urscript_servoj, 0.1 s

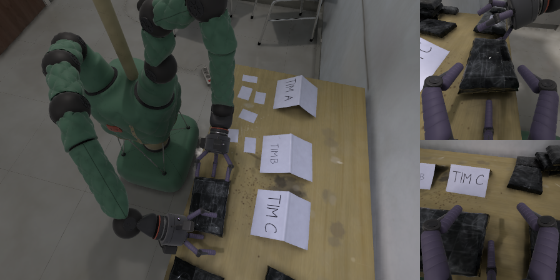R joints -39 79 8 40 59 47 47, 515 494 70, -15 88 -44, 77 38 50, 102. L joints 71 -14 41 126 110 59 35, 341 452 57, 92 8 -38, 27 -85 46, 101. Torso joints 10. Camera 587 511 825, -45 -12 -89, -25 97 0
servoj([-0.6828, 1.3867, 0.1416, 0.6960, 1.0261, 0.8179, 0.8216]) # right
rq_move(0) # right
servoj([1.2447, -0.2390, 0.7145, 2.1997, 1.9169, 1.0320, 0.6175]) # left
rq_move(1) # left
set_torso([0.010])

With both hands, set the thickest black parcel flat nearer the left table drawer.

servoj([-0.6866, 1.3552, 0.1639, 0.7264, 1.0442, 0.8048, 0.7987]) # right
servoj([1.1935, -0.2226, 0.7111, 2.1735, 1.9500, 1.0052, 0.6251]) # left
rq_move(0) # left
